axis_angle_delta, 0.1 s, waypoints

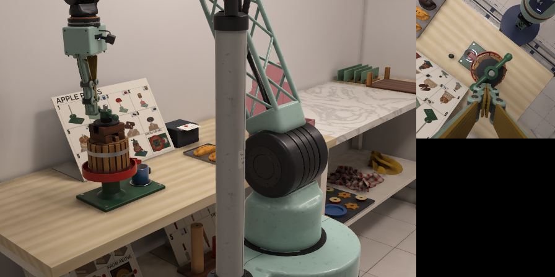R 715 53 282, -2 0 -100, -57 82 1, 0. Base. Camera -640 832 683, 70 -64 -31, -68 -73 -1

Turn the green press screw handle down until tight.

position: 0.5 -1.6 0.0; rotation: 0.06 -1.00 0.04 1.0
base: 0.0 0.0 0.0
